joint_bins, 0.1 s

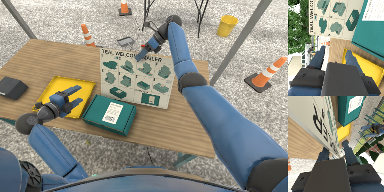R joints -7 58 47 50 -107 136, 670 24 1051, -22 71 -67, -85 20 49, 44. L joints 42 -8 132 57 -87 -136, 466 310 1007, 82 -38 -42, -40 13 -91, 60. Torso joints 650. Base. Head 0 57. Camera 100 0 1562, 54 0 -84, 0 -100 0

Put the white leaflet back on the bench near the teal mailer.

130 130 128 128 126 128 120 128 128 128 128 128 128 164 128 128 128 128 128 128
